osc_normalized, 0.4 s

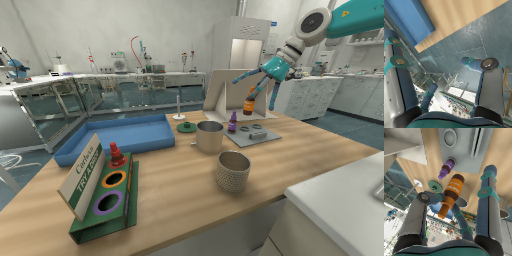R 497 -426 192, 39 35 -85, -66 75 0, 18, tips 0 -17 123, 83 0 119, 0 15 123, -78 0 121. L 437 345 195, 61 -12 -78, -78 -21 -58, 66, tips 0 40 120, 96 0 109, 0 -40 120, -95 0 110. Base. Head -24 27. Camera 159 -37 294, 81 -36 -45, -41 -91 0

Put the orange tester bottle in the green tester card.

[-0.118, 0.664, 0.057, 0.005, -0.012, 0.219, 0.94, 0.000, 0.000, 0.000, 0.000, 0.000, 0.000, 0.000, 0.000, 0.000, 0.000, 0.000, 0.000, 0.000, 0.000, 0.000, 0.000, 0.000, 0.000, -0.05, 0.000, 0.000, 0.000, 0.000, 0.000, 0.000, 0.000, 0.000, 0.000, 0.000, 0.000, 0.000, 0.000, 0.000, 0.000, 0.000, 0.000]
